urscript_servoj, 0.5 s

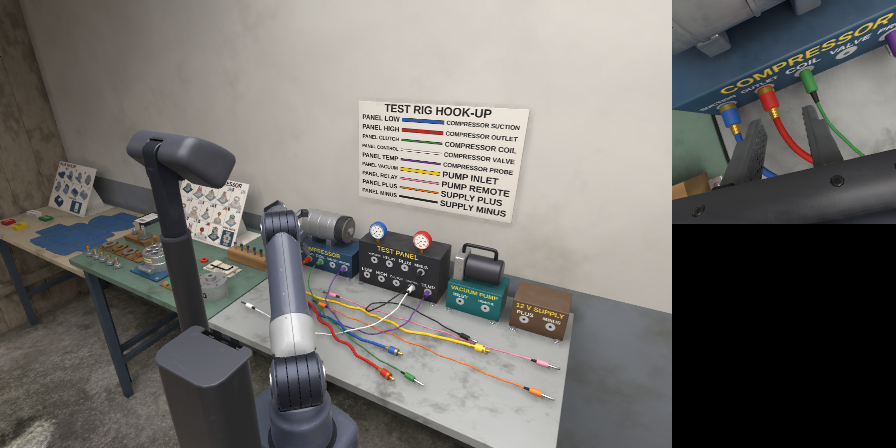R joints -42 53 46 -26 62 58, 620 393 929, 51 -6 -86, -13 -99 -1, 35. Torso joints 410. Base. Camera -466 -441 1643, 77 49 -41, 52 -85 -3
servoj([-0.7379, 0.9324, 0.8004, -0.4572, 1.0781, 1.0199])
rq_move(173)
set_torso([0.410])
set_base([0.000, 0.000, 0.0000])

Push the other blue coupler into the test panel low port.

servoj([-0.7489, 0.6643, 1.0612, -0.5236, 1.2423, 1.3320])
set_base([0.000, 0.000, -0.0005])
